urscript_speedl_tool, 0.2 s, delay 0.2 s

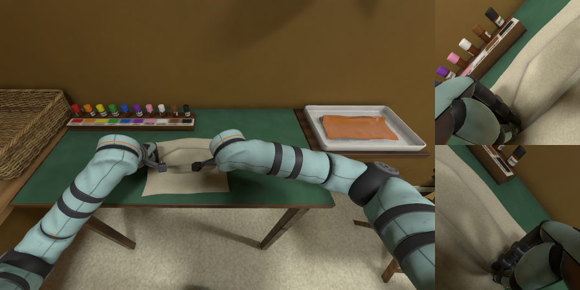R 8 458 327, 0 100 2, -7 -2 100, 0, tips 11 33 104, 19 40 105, 4 45 104. L -194 456 313, 0 100 2, 7 1 -100, 0, tips 9 -36 102, 16 -41 104, 4 -47 103. Base. Head 0 34. Camera 471, 0 76 65, 100 0 0

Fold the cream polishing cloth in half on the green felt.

speedl(in_tool([0.000, 0.003, -0.017, 0.00, 0.00, 0.00]), a=5) # right
rq_move(255) # right
set_thumb([0.000, 0.000, 0.000]) # right
set_index([0.000, 0.000, 0.000]) # right
set_middle([0.000, 0.000, 0.000]) # right
speedl(in_tool([-0.002, -0.003, -0.013, 0.00, 0.00, 0.00]), a=5) # left
rq_move(255) # left
set_thumb([-0.003, -0.005, -0.002]) # left
set_index([0.000, 0.000, 0.000]) # left
set_middle([0.000, 0.000, 0.000]) # left
set_base([0.000, 0.000, 0.00])
set_head([0.00, 0.00])
